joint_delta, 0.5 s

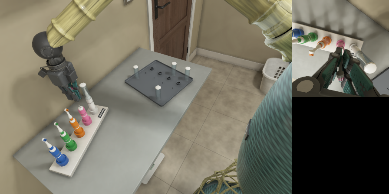R joints 124 3 39 81 -40 -59 37, 828 59 207, 0 0 -100, 16 -99 0, 5. Torso joints 664. Base. Camera 291 367 724, 37 -59 -72, -88 -46 -7

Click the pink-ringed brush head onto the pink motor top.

R508486478501527515619495 T498 B500500500
